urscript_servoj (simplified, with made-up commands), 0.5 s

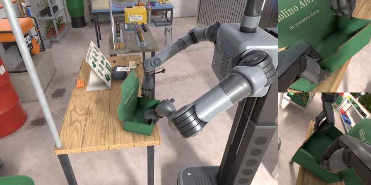R joints 15 71 -40 112 93 -47 -52, 452 -243 894, 1 1 -100, 26 97 1, 0, tips 16 44 123, 24 51 124, 6 50 122, -13 52 121. L joints 59 37 -107 103 5 -39 104, 428 -60 837, -13 -18 -98, -89 46 3, 0, tips 17 -38 123, 24 -53 125, 6 -51 124, -13 -47 121. Torso joints 773. Base. Camera 451 849 1655, 5 -83 -55, -100 -4 -3
right: servoj([0.2579, 1.2469, -0.6992, 1.9584, 1.6260, -0.8143, -0.9009])
right: rq_move(255)
right: set_thumb([0.016, 0.044, 0.123])
right: set_index([0.024, 0.051, 0.124])
right: set_middle([0.006, 0.050, 0.122])
right: set_ring([-0.013, 0.052, 0.121])
left: servoj([1.0263, 0.6465, -1.8748, 1.7921, 0.0952, -0.6853, 1.8140])
left: rq_move(255)
left: set_thumb([0.017, -0.038, 0.123])
left: set_index([0.024, -0.053, 0.125])
left: set_middle([0.006, -0.051, 0.124])
left: set_ring([-0.013, -0.047, 0.121])
set_torso([0.773])
set_base([0.000, 0.000, 0.0000])

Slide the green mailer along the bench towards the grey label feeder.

right: servoj([0.2737, 1.3017, -0.6126, 1.8961, 1.7699, -0.9094, -0.9970])
right: set_thumb([0.020, 0.067, 0.113])
right: set_index([0.023, 0.039, 0.118])
right: set_middle([0.006, 0.046, 0.121])
right: set_ring([-0.013, 0.052, 0.120])
left: servoj([1.0283, 0.6438, -1.8722, 1.7983, 0.1063, -0.6988, 1.8137])
left: set_thumb([0.021, -0.067, 0.110])
left: set_index([0.022, -0.026, 0.110])
left: set_middle([0.006, -0.050, 0.123])
left: set_ring([-0.013, -0.046, 0.121])
